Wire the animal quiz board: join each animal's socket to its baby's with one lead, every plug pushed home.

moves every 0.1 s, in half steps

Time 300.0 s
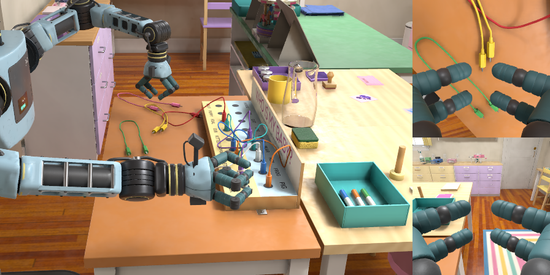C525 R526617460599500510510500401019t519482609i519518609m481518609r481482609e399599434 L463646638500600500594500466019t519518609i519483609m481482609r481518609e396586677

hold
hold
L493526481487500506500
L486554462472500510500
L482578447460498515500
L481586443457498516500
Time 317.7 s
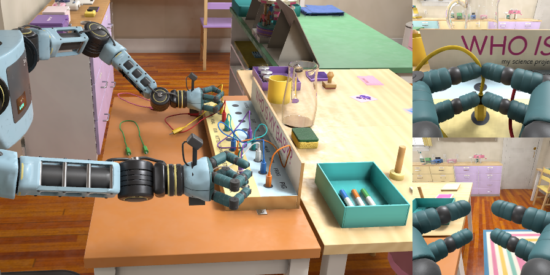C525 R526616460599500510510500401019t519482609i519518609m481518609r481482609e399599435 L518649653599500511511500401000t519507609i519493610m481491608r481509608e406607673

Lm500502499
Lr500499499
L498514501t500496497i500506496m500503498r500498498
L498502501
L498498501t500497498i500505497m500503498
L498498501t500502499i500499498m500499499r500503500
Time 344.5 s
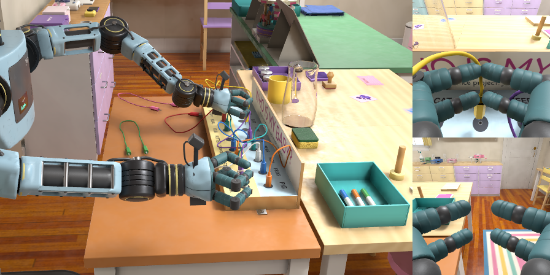C525 R526617460599500510510500401019t519482609i519518609m481518609r481482609e399599434 L539642620597520510511500401000t519506609i519493609m481491608r481509609e426597650

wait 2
L498500501
L498504499
L497510497
L499514498
L500514500
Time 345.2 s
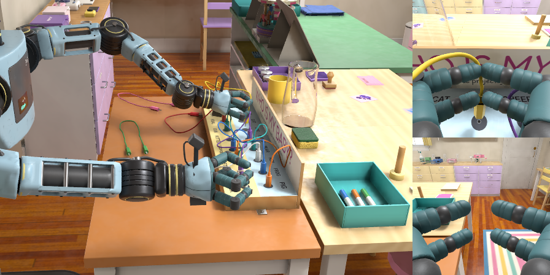C525 R526617460599500510510500401019t519482609i519518609m481518609r481482609e399599434 L539644619597520510511500401000t519506609i519493609m481491608r481509609e426598649

L501512502
L501510502
L501510502
L501510502
L496510501
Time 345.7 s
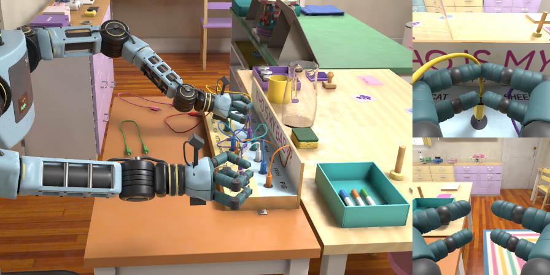C525 R526617460599500510510500401019t519482609i519518609m481518609r481482609e399599434 L539646619597520510511500401000t519506609i519493609m481491608r481509609e427600648

L490510503
L486512504
L485514504
L489518505
L493518504
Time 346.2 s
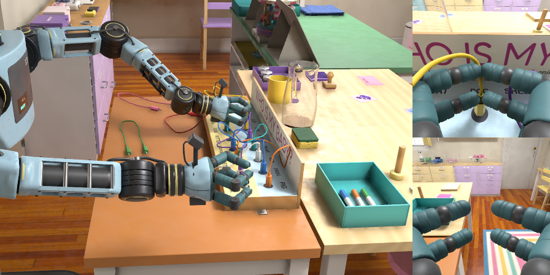C525 R526617460599500510510500401019t519482609i519518609m481518609r481482609e399599434 L538648619597520510511500401000t519506609i519493609m481491608r481508609e426601649

L495522503
L497526503
L499528502
L499524502r500496497
Lt500496498i500505497m500504498
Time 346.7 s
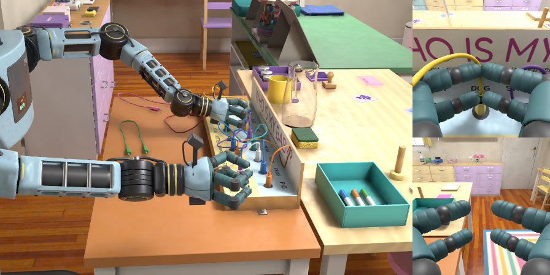C525 R526616460599500510510500401019t519482609i519518609m481518609r481482609e399599435 L537650620598519511511500401000t519506609i519493609m481491608r481508609e427602648

Lt500496497i500506496m500504497r500495496
Lm500505497
Lt500495497i500507495r500494496
Lt500495496i500508494m500506496r500493495
Lm500507496
L496516501t500494496i500509494m500507495r500492494
L496506501i500509493m500508494r500491493
L496500501t500495496i500508494m500506495r500493494
L496498501t500502498i500500497m500500498r500499497
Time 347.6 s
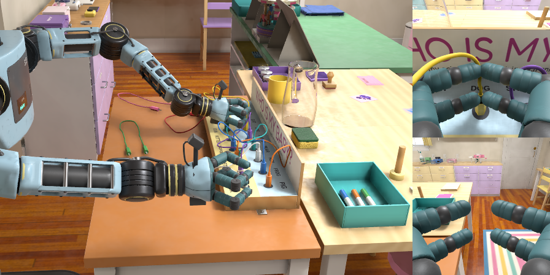C525 R526617460599500510510500401019t519482609i519518609m481518609r481482609e399599435 L538650620597520511511500401000t519506609i519493609m481492607r481508609e427602649

Lt500509500i500492500m500493501r500507500
Lt500511500i500489500m500491502r500509500
Lt500511501i500489501m500491502r500510501
Lt500506501i500494501r500508501
Lt500502501m500498501r500503501
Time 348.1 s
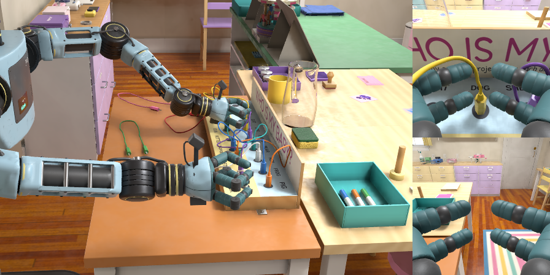C525 R526617460599500510510500401019t519482609i519518609m481518609r481482609e399599434 L537650620597520510511500401019t519518609i519482609m481483609r481518609e426601649

hold
Lt500499500r500499500
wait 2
L490496501t500502500i500498500m500498500r500502500e501492502
L479492499t500506500i500494500m500494500r500505500e497484505
L468482496499500504500m500494500r500506500e491472515
L461474494499500511500t500505500m500495500
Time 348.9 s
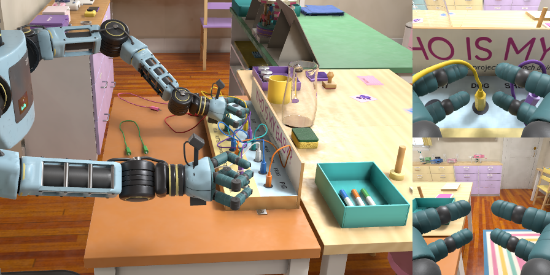C525 R526617460599500510510500401019t519482609i519518609m481518609r481482609e399599434 L535649619597520510511500401028t519522610i519478609m481478609r481522609e426599650

L452466492497500521500t500505502i500495502m500495502r500505502
L446466490497500528500
L435468488497500536500t500506505i500492506m500494505r500506505
L428472486496500538500i500492505m500494504r500505504
L422478486495500543500t500506505i500491506m500493505r500507505
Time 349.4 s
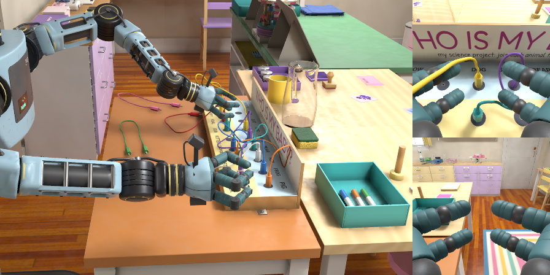C525 R526617460599500510510500401019t519482609i519518609m481518609r481482609e399599434 L525643617593536510511500401041t519529613i519472613m481473613r481528612e421587656

L417484485495500543500e469428508
L419490484495500543500i500498501e472410487
L427494488496500540500e474396464
L449494495498500530500e481414460
L471496501498498517500e490448472
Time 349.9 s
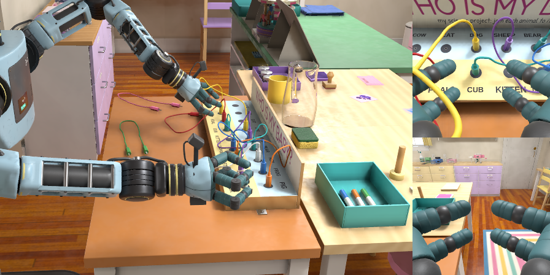C525 R526617460599500510510500401019t519482609i519518609m481518609r481482609e399599434 L509641614578562508510500400051t519534617i519466617m481467616r481533616e415570654

hold
hold
hold
hold
L464498497t500498499i500503499m500503499r500497499
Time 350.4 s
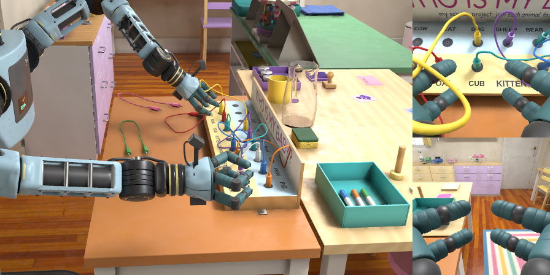C525 R526617460599500510510500401019t519482609i519518609m481518609r481482609e399599434 L507641614576565508511500401051t519534617i519466617m481467617r481533616e415567652

L430498494t500495499i500508498m500508498r500492498
L397498492t500494495i500506495m500506495r500494495
L389498494498498499500
L417500497493484498500t500497496i500502496m500501496
L452502498488466495500t500494496i500505496m500501497r500499497
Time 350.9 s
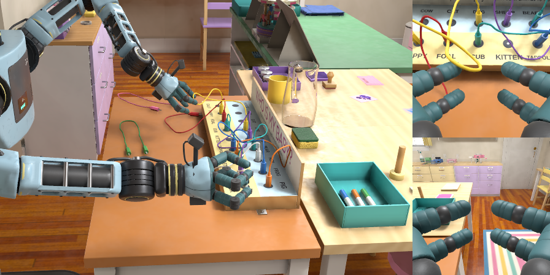C525 R526616460599500510510500401019t519482609i519518609m481518609r481482609e399599434 L491641613576564509513499401038t519527612i519473612m481473612r481527612e408565658

L482502501481450491500t500498498i500502498m500502498r500498498
L492502500476440488500t500496498i500502498m500503498r500492498e539530481
L493500504474434486500t500495499i500503499m500504499r500497499e541548491
L492500510473432484500t500494499i500504499r500497499e540556494
L490500517473432484500i500505499m500504499r500495499
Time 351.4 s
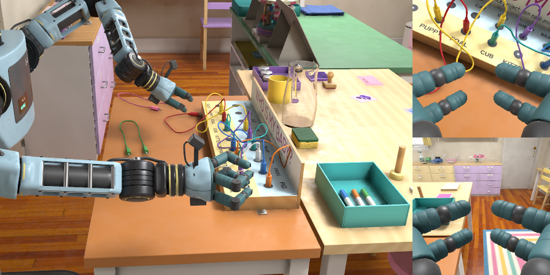C525 R526617460599500510510500401019t519482609i519518609m481518609r481482609e399599434 L488641614573561530550482415027t519520609i519477609m481477610r481522610e414571656

L489500520471434485500i500505500m500505500
L485498523471434483500t500498499i500503498m500504498r500496498
L484498525469434483500t500499500i500502500m500504500r500498500
L482500532469434483500t500497499i500504498m500504498r500496498
L481498538468436482500t500500501i500500501m500500501r500500501
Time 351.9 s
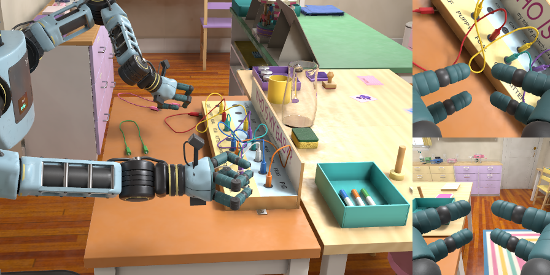C525 R526617460599500510510500401019t519482609i519518609m481518609r481482609e399599434 L486641618563562547576462448019t519517609i519482608m481482609r481518608e418576654

L478500543466436482500i500500501m500500501
L477498547466438482500
L478498549464438483500t500501500
L481498553464438483500
L484498556462438483500
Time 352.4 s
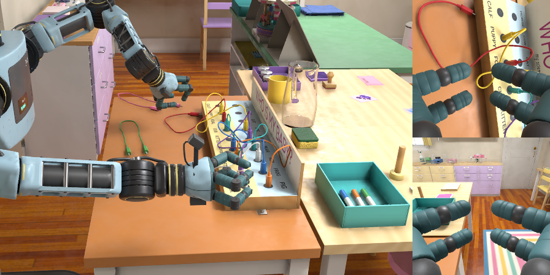C525 R526617460599500510510500401019t519482609i519518609m481518609r481482609e399599434 L481641628546569556583444501019t519517609i519482609m481482609r481518609e416579659

L484498558460440484500e472512536
L487498561459440484500e467512540
L491498567457442485500e462512543
L494498572455442487500
L500498579453444488500
